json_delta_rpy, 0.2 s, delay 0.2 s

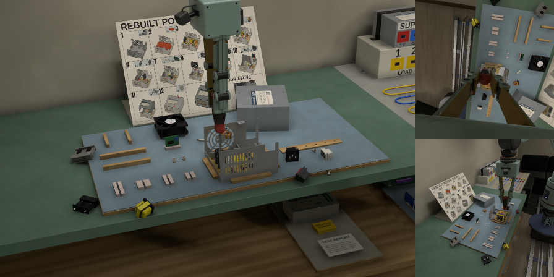R 771 651 217, -2 0 -100, 90 -43 -2, 30. Base. Camera -223 1558 816, 67 -59 -46, -67 -74 -3

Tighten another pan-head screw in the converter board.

{"arm": {"position": {"x": -0.9, "y": 0.4, "z": -0.2}, "rotation": {"roll": 0.0, "pitch": 0.1, "yaw": 18.3}, "grip": 0.12}}
